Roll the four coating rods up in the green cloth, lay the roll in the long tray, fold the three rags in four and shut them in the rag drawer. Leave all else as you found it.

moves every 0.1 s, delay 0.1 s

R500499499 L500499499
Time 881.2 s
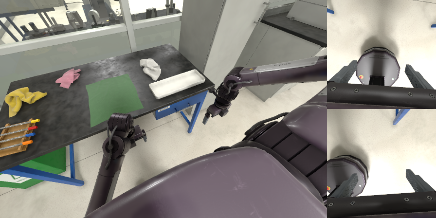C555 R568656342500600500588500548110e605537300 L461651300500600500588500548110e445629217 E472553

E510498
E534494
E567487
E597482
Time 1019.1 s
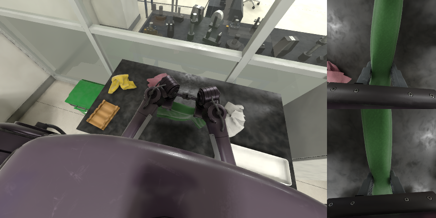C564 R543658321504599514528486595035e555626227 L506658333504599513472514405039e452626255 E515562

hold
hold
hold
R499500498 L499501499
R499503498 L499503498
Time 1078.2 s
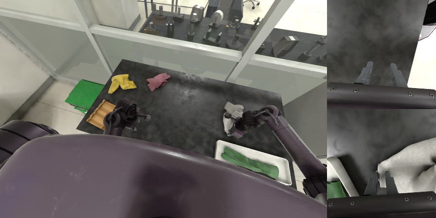C564 R601693303500600500551500586016e608601233 L458675309500600500471500404039e447622221 E515562

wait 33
R499502498500500500496
hold
hold
hold
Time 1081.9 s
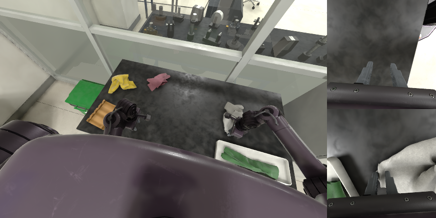C564 R601693304500600500551500586012e608601233 L458675309500600500471500404039e447622221 E515562

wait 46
R500502499500500500497
R500502499500500500505
hold
hold
R499502498
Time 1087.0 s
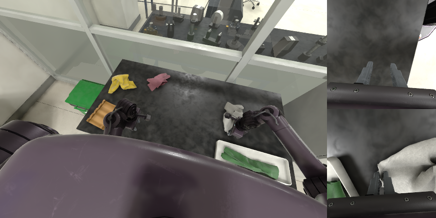C564 R601693304500600500551500586008e608601233 L458675309500600500471500404039e447622221 E515562

hold
R499502498500500500506
hold
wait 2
R499502498500500500490
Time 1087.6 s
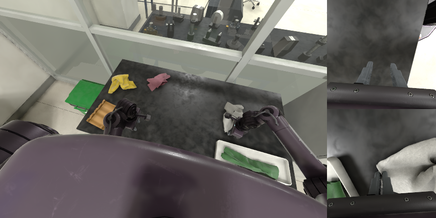C564 R601693304500600500551500586004e608601233 L458675309500600500471500404039e447622221 E515562

hold
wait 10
R500499498 L499497499
R500493498e499492501 L499491499e500492501
R499484499e499483502 L500483499e500483502
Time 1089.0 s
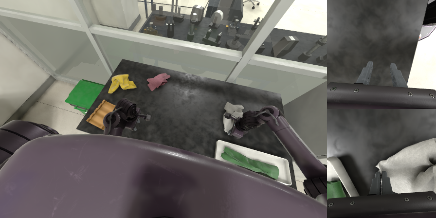C564 R601693303500600500551500586002e608601232 L458674309500600500471500404039e448621221 E515562

R498476500e499479502 L499477499e500479502
R498474499e500479501 L498476499e502480502
R499476499e500479501 L499477499e502481502
R499481499e499481502 L499481500e499481502
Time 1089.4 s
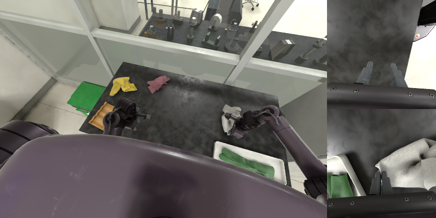C564 R601692303500600500551500586002e609599232 L458673309500600500471500404039e448620221 E515562

R499489499e497485503 L499489500e495484502
hold
hold
hold
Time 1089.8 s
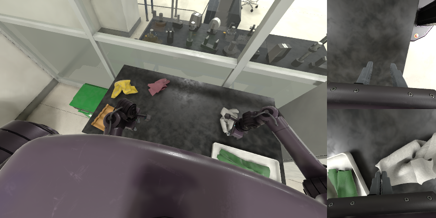C564 R601694303500600500551500586002e608601233 L458675309500600500471500404039e447621221 E515562

R500498500
hold
R499496500 L499500499
R499492500501500500500
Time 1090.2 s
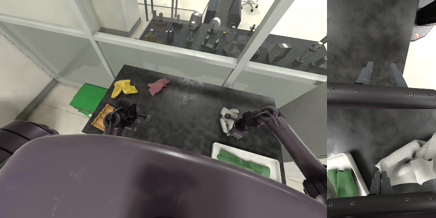C564 R601693303500600500551500586002e608601232 L458674309500600500471500404039e447621221 E515562

R498485501503500501500
R497477502504499503500
R496469504505498504500
R493464506506498505500
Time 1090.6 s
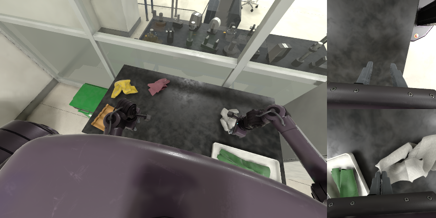C564 R600684305496600506549497587002e611598229 L458675309500600500471500404039e447621221 E515562

R492462506507498506500e514482493
R491462506507497506500e515478493
R489463506507497505500e514478494
R488464506507498505500e511481494
